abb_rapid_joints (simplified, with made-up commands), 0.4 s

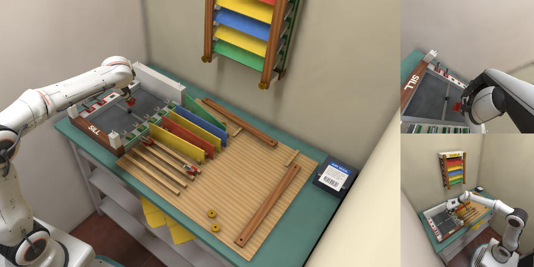R joints 7 4 99 30 55 -104, 676 46 200, 34 -7 -94, 56 82 14, 8, tips 20 52 176, 34 87 179, 8 77 175, -14 61 80, -31 59 72. Torso joints 347. Base. Camera -129 -638 1034, 64 28 -72, 42 -91 2
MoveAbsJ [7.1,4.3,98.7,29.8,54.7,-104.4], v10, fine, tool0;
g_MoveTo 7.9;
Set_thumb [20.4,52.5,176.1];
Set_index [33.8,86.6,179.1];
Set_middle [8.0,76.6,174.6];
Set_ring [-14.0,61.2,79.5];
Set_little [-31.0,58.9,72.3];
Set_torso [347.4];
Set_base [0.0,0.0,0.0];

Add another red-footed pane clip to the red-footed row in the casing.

MoveAbsJ [-2.6,11.2,93.3,31.1,45.8,-95.5], v300, fine, tool0;
g_MoveTo 0.0;
Set_thumb [24.4,63.4,172.2];
Set_index [31.5,74.6,175.6];
Set_middle [8.0,76.5,174.5];
Set_ring [-14.2,61.6,79.1];
Set_little [-30.2,58.6,73.3];
